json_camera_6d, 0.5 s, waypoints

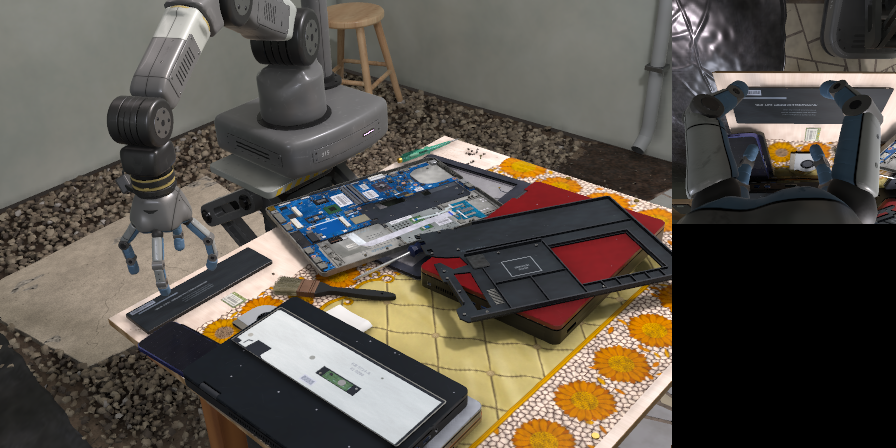R -240 60 1144, 7 85 52, 100 -6 -4, 99, tips 0 -56 123, 56 0 123, 0 56 123, -56 0 123. Camera 1410, -7 -85 -52
{"arm": {"position": [-0.240, 0.060, 1.144], "rotation": [0.008, -0.519, 0.855, 0.997, -0.058, -0.044], "gripper": 0.099, "thumb": [0.000, -0.056, 0.123], "index": [0.056, 0.000, 0.123], "middle": [0.000, 0.056, 0.123], "ring": [-0.056, 0.000, 0.123]}}

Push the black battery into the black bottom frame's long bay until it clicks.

{"arm": {"position": [-0.226, 0.103, 1.172], "rotation": [0.008, -0.519, 0.855, 0.997, -0.058, -0.044], "gripper": 0.099, "thumb": [0.000, -0.056, 0.123], "index": [0.057, 0.000, 0.123], "middle": [0.000, 0.057, 0.123], "ring": [-0.057, 0.000, 0.123]}}
